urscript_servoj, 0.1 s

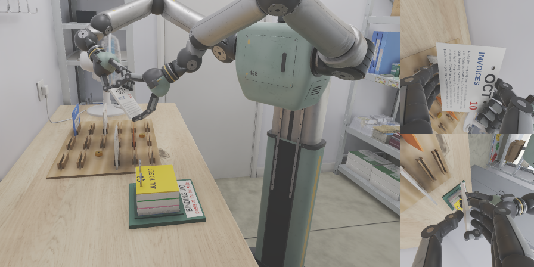R joints -31 124 13 94 -20 74 21, 500 -312 259, -13 79 -60, -60 42 68, 12, tips 0 -16 145, 23 13 147, 0 13 147, -23 13 147. L joints 118 -4 -109 106 -43 -30 -33, 525 -241 230, 61 -54 -58, 30 -51 80, 100, tips 0 61 145, 23 -57 147, 0 -57 147, -23 -57 146. Torso joints 774. Base. Camera 1026 614 485, -65 -68 -34, -73 68 3
servoj([-0.5476, 2.1572, 0.2342, 1.6476, -0.3432, 1.2884, 0.3698]) # right
rq_move(231) # right
set_thumb([0.000, -0.016, 0.145]) # right
set_index([0.023, 0.013, 0.147]) # right
set_middle([0.000, 0.013, 0.147]) # right
set_ring([-0.023, 0.013, 0.147]) # right
servoj([2.0677, -0.0701, -1.8958, 1.8507, -0.7449, -0.5201, -0.5746]) # left
rq_move(52) # left
set_thumb([0.000, 0.061, 0.145]) # left
set_index([0.023, -0.057, 0.147]) # left
set_middle([0.000, -0.057, 0.147]) # left
set_ring([-0.023, -0.057, 0.146]) # left
set_torso([0.774])
set_base([0.000, 0.000, 0.0000])

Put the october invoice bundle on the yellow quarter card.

servoj([-0.5055, 2.1890, 0.1853, 1.6244, -0.3512, 1.3106, 0.3289]) # right
rq_move(209) # right
set_thumb([0.000, -0.022, 0.145]) # right
set_index([0.023, 0.019, 0.147]) # right
set_middle([0.000, 0.019, 0.147]) # right
set_ring([-0.023, 0.019, 0.147]) # right
servoj([2.0675, -0.0439, -1.8904, 1.8563, -0.7705, -0.4702, -0.5623]) # left
rq_move(82) # left
set_thumb([0.000, 0.049, 0.147]) # left
set_index([0.023, -0.050, 0.148]) # left
set_middle([0.000, -0.051, 0.148]) # left
set_ring([-0.023, -0.048, 0.147]) # left
set_base([0.000, 0.000, 0.0001])
